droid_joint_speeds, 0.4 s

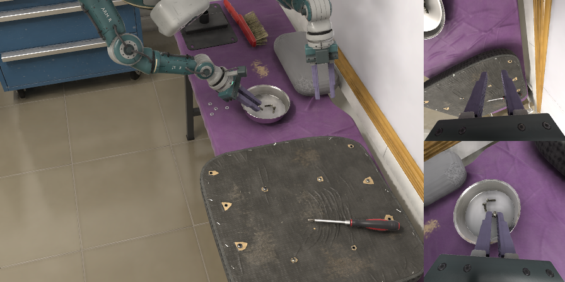R joints 32 -13 -100 62 21 -28 -136, 182 241 44, 12 70 -71, 84 -45 -30, 10. L joints -7 43 18 118 -138 92 166, 327 377 193, 41 7 -91, 30 93 21, 28. Torso joints 554. Camera 1253 -187 1170, -64 17 -75, 25 97 1

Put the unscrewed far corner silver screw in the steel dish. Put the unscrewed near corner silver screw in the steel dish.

[-0.01, -0.02, -0.01, -0.06, 0.01, 0.04, -0.01, 0.68, 0.00, 0.00, 0.00, 0.00, 0.00, 0.00, 0.00, 0.65, 0.000]
